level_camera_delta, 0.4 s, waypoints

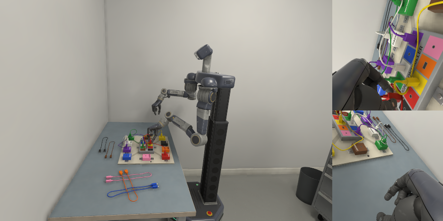R -62 521 1716, 9 99 -10, -75 0 -67, 13, tips 15 27 124, 15 67 125, 6 44 74, -10 40 66, -21 39 60. L -87 596 1248, -14 85 -51, 98 6 -17, 2, tips 15 -33 125, 17 -57 126, 7 -45 62, -10 -43 56, -22 -41 51. Base. Camera 1485, 1 27 96, 100 -5 0

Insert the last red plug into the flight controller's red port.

R500500500500500500499t500500500i500500500m500499499r500500500l500500500 L500506501502502505498t502490497i501510496m500500501r500500500l501501501 B500500500
